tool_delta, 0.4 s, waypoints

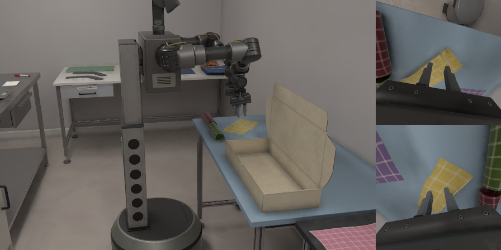R 304 674 2049, 13 98 13, -98 14 -16, 29. L 297 674 2222, 15 98 -9, 98 -14 16, 30. Base. Camera 776, 0 34 94, 100 1 0

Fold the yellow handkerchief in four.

R492484516492497473503 L479489514501501471500 B500500500
